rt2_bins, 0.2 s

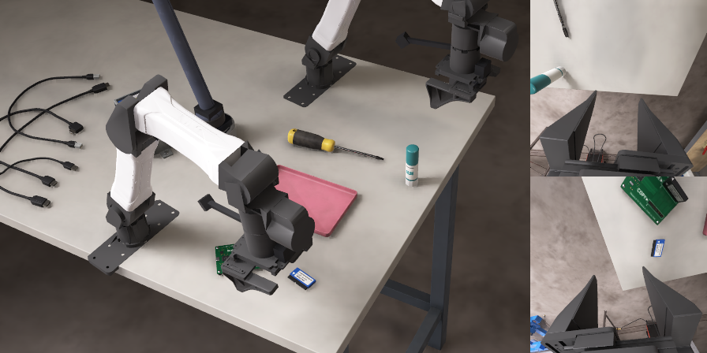R 393 -296 973, 5 3 -100, -11 99 2, 75. L 396 291 968, 1 -2 -100, -4 100 -2, 69. Camera 1135 -940 2142, -52 49 -70, 75 65 -10

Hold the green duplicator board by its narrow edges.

0 115 134 142 139 105 146 0 133 107 142 120 121 139 41
